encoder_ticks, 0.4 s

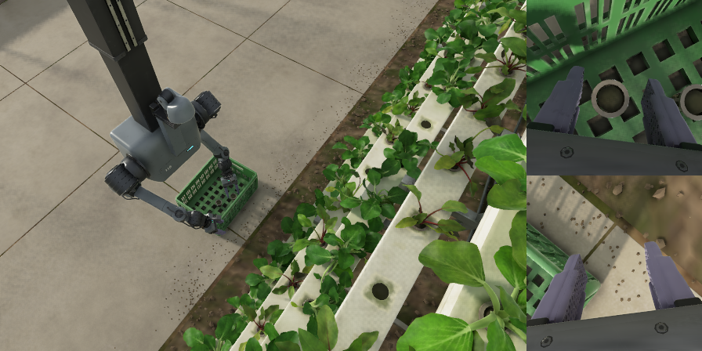R joints -35 -6 -15 108 -15 -51 148, 268 -17 300, 33 42 -85, 79 -61 0, 57. L joints -35 -2 22 63 -38 -1 141, 99 242 106, 50 -32 -81, -54 -84 0, 57. Torso joints 45. Base. Camera 948 -434 2096, -34 39 -86, 78 62 -3
1654,1984,1878,3273,1882,1473,3730,57,1647,2027,2303,2762,1616,2032,3648,57,45,0,0,2048

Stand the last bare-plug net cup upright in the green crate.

1654,1984,1878,3272,1883,1473,3730,57,1506,1965,2335,3058,1564,1917,3733,57,45,0,0,2048
